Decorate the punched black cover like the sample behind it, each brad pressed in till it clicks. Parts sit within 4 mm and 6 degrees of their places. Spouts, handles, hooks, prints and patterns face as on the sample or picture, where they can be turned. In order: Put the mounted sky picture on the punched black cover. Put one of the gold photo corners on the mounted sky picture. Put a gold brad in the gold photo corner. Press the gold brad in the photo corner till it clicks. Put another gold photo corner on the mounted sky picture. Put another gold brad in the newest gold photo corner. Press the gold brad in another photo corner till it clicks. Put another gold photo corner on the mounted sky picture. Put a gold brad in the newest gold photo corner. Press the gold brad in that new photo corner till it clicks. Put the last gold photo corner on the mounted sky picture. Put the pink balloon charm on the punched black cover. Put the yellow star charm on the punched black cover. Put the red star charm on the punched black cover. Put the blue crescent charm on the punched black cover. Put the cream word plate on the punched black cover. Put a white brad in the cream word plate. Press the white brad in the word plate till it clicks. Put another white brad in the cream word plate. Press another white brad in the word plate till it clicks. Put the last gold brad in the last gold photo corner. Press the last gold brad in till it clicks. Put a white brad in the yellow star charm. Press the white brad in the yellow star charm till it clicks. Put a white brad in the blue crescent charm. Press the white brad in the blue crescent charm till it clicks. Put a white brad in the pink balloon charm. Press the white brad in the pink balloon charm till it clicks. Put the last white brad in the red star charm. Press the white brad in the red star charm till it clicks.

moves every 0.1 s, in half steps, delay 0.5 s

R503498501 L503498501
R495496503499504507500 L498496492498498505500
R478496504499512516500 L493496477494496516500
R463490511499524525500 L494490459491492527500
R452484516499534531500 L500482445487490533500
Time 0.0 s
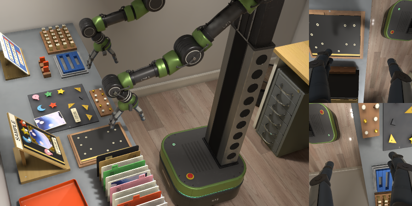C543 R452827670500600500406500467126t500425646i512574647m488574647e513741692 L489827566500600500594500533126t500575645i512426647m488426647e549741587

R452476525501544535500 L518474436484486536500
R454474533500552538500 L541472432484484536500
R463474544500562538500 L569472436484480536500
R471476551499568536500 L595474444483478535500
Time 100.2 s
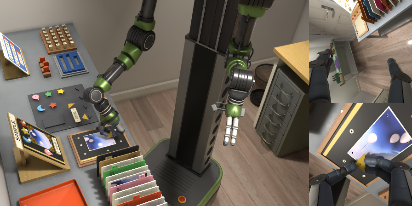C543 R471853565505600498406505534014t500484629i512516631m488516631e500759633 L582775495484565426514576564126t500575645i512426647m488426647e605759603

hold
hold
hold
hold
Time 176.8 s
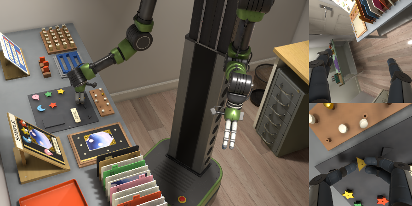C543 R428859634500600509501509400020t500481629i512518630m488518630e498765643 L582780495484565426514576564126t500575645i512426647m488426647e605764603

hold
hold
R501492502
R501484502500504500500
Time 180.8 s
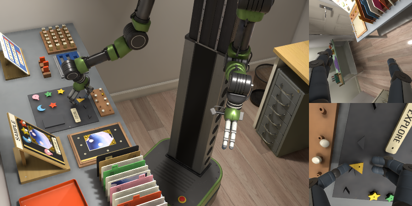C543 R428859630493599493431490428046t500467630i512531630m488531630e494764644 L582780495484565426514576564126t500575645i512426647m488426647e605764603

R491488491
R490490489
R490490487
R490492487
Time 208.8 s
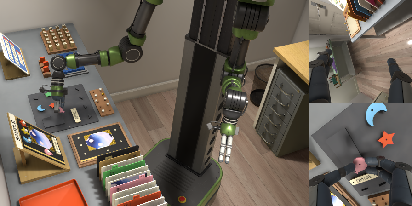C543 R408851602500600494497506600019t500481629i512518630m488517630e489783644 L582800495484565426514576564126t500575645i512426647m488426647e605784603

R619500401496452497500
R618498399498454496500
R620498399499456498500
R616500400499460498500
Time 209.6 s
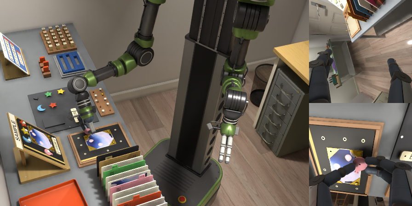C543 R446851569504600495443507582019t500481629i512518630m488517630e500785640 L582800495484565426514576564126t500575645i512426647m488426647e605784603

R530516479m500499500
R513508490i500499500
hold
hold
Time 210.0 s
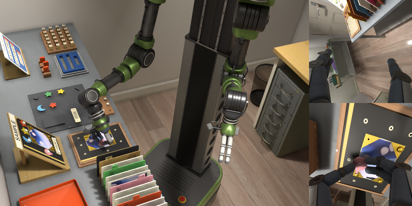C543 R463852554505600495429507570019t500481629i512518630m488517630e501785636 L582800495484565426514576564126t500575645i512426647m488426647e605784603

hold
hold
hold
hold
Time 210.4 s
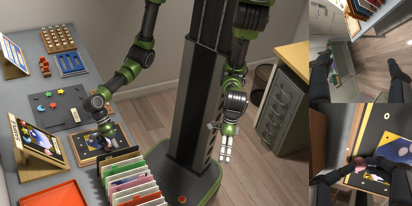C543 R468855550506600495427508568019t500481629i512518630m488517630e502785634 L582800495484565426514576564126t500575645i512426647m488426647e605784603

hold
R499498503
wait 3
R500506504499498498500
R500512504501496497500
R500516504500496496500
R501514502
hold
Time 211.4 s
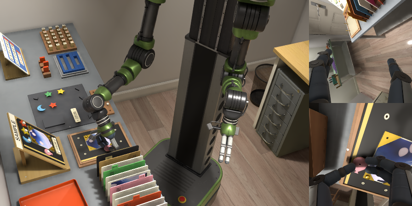C543 R468855549506600495427508568019t500481629i512518630m488517631e502785634 L582800495484565426514576564126t500575645i512426647m488426647e605784603

R501504502
hold
hold
hold
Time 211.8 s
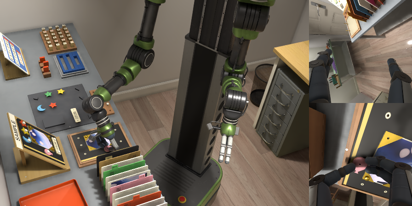C543 R468856550507600495427509567019t500481629i512518630m488517631e501784633 L582800495484565426514576564126t500575645i512426647m488426647e605784603

hold
hold
Rt500501500i500499500m500499500
Rt500501500i500499500m500499500
Rt500498500i500502500m500502500
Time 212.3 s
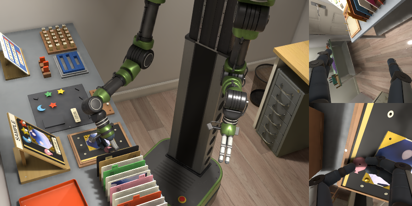C543 R468858550508600495426509567019t500481629i512518630m488517631e500784632 L582800495484565426514576564126t500575645i512426647m488426647e605784603

Rt500497500i500503500m500503500
Rt500496500i500505500m500505500
Rm500505500
hold
Rt500499500
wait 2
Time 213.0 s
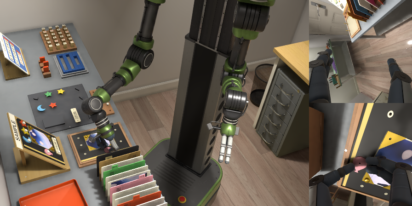C543 R468858550508600495426509567023t500479629i512520631m488519631e500784632 L582800495484565426514576564126t500575645i512426647m488426647e605784603

R501488502t500502499i500499499m500498499
R497474504500498500500t500507497i500494498m500494498
R481464507500492500500t500502499i500498499m500498499
R459464513500482500500t500508497i500493498m500494498
R425474524500470500500t500500501i500499500m500499500
R397486540500460500500t500505498i500496499m500495499
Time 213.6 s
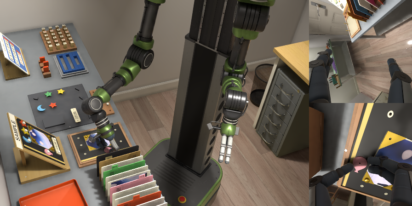C543 R468858550508600495426509567030t500476629i512523631m488523631e500784632 L582800495484565426514576564126t500575645i512426647m488426647e605784603

R376492550500452500500t500496503i500503502m500502502
R366496559501446502500
R365496564501444502500
R366496568501442502500
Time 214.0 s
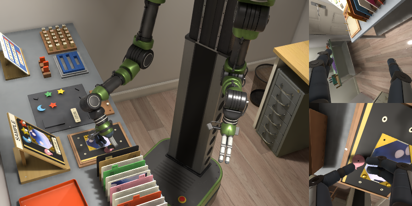C543 R466853551508600495424509564021t500481627i512519629m488519629e499784632 L582800495483565426514576564126t500575645i512426647m488426647e605784603

R368496572501442502500m500501500
R373496578501442502500
R381496590501442502500
R391496601501442502500
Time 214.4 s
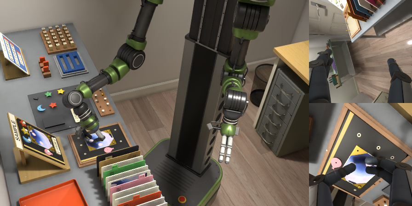C543 R447852557509600497410509544020t500481629i512519630m488518630e488780625 L582800495483565426514576564126t500575645i512426647m488426647e605784603

R399496608498442505500
R404494614498442510500
R408494619497442512500
R414494623499442512500
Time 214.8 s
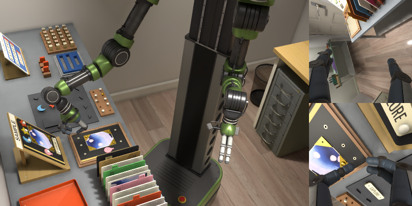C543 R426852569509600500401509513023t500479630i512520631m488520631e470771619 L582800495483565426514576564126t500575645i512426647m488426647e605784603

R429496629501442506500
R445500637505444502500
R462502644507444497500
R477502648507444492500
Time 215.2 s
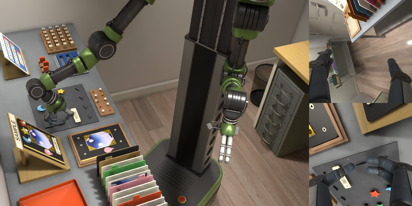C543 R408851585506600501402506481024t500479630i512520631m488520631e457762619 L582800495484565426514576564126t500575645i512426647m488426647e605784603

R495502648506446493500
R516500645503450496500
R539502628502458499500
R556504604503468501500
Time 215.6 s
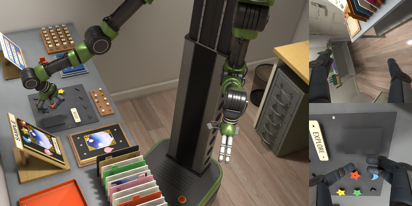C543 R395851606502600501413503451024t500479630i512520631m488520631e452760625 L582800495484565426514576564126t500575645i512426647m488426647e605784603

R549508574503478501500
R529512551
hold
R502506513
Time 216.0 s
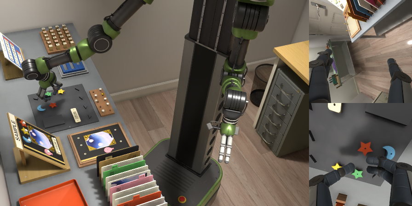C543 R392851630505600505432507427024t500479630i512520631m488520631e456766635 L582800495484565426514576564126t500575645i512426647m488426647e605784603

hold
hold
hold
hold
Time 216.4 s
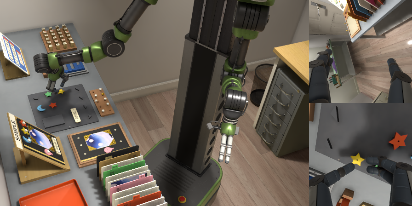C543 R399853644504600506443507418024t500479630i512520631m488520631e469775641 L582800495484565426514576563126t500575645i512426647m488426647e605784603

hold
hold
hold
hold
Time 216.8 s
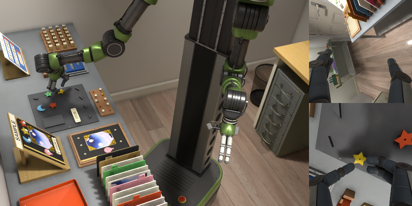C543 R399854646504600506444508418024t500479630i512520631m488520631e469775642 L582800495484565426514576564126t500575645i512426647m488426647e605784603

R504512500
R504524500498500501500
R504532500
R504528500498502501500
R504518500
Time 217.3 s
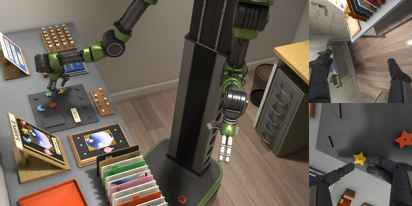C543 R399854646504600507444508418024t500479630i512520631m488520631e469775642 L582800495484565426514576564126t500575645i512426647m488426647e605784603

hold
R503502501
hold
hold
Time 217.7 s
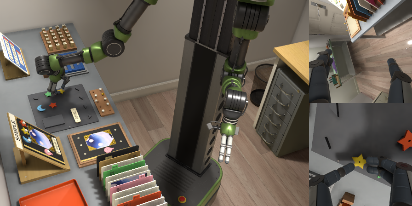C543 R400857646504600506444507418024t500479630i512520631m488520631e468775642 L582800495484565426514576564126t500575645i512426647m488426647e605784603

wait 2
Rt500505500i500495500m500495500
hold
Rt500505500i500495500m500495500
Rt500501500i500499500m500499500
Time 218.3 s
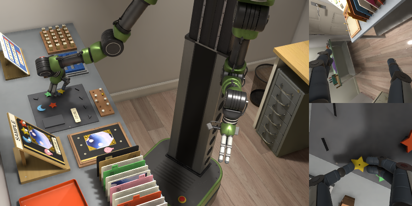C543 R400859646504600506443507418024t500479630i512520631m488520631e467774642 L582800495484565426514576564126t500575645i512426647m488426647e605784603

Rt500503498i500498499m500498499
Ri500498499m500498499
hold
Rt500502499
hold
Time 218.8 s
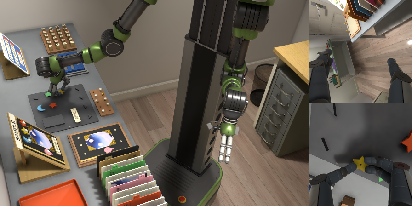C543 R400859646504600506443507418014t500484630i512515631m488515631e467774642 L582800495484565426514576564126t500575645i512426647m488426647e605784603

hold
R503486501m500498499
R502472499500498500500
R498458487500496500500
R497454470500492500500
R497462433500486500500
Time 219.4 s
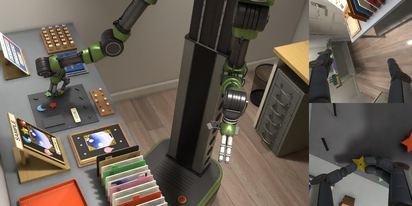C543 R400859646504600506443507418013t500485629i512515630m488515631e467774642 L582800495484565426514576564126t500575645i512426647m488426647e605784603

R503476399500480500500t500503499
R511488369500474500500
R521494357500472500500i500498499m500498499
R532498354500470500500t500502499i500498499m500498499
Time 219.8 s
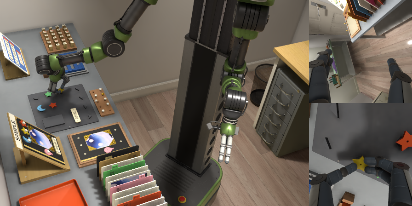C543 R400855645504600506444507418013t500485629i512515630m488515631e469775642 L582800495484565426514576564126t500575645i512426647m488426647e605784603

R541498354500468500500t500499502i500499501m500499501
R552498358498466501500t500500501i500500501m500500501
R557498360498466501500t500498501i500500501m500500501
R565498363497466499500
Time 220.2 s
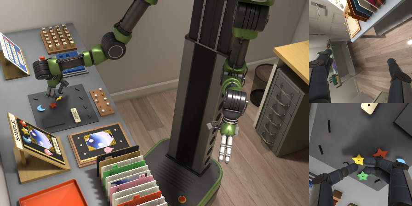C543 R400851629503600506454507412009t500487628i512514630m488514630e469775636 L582800495484565426514576564126t500575645i512426647m488426647e605784603

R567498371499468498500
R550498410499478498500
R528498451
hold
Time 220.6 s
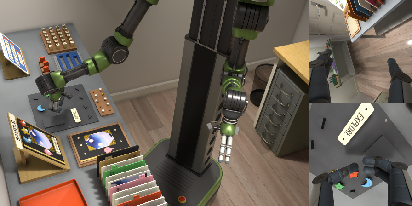C543 R406851605502600507470508405009t500487629i512513630m488513630e471774627 L582800495484565426514576564126t500575645i512426647m488426647e605784603

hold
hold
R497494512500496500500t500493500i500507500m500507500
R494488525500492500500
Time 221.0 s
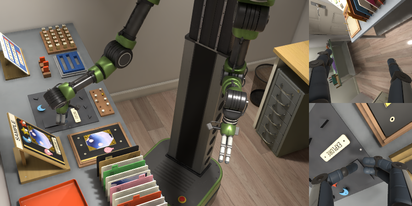C543 R415851586501600508486508401010t500486629i512513631m488513630e476773618 L582800495484565426514576564126t500575645i512426647m488426647e605784603

R486488549500478500500
R479492572500462500500
R471496593500442500500
R466498609501426502500
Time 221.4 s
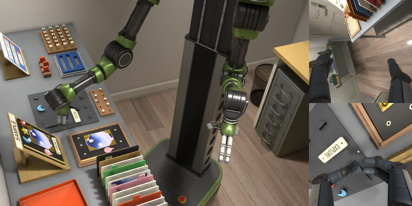C543 R416851585502600507487507401010t500486629i512513631m488513630e476773618 L582800495484565426514576564126t500575645i512426647m488426647e605784603

R464498615501416502500
R465498616501412502500
R463498617501410502500
R462498620501414502500
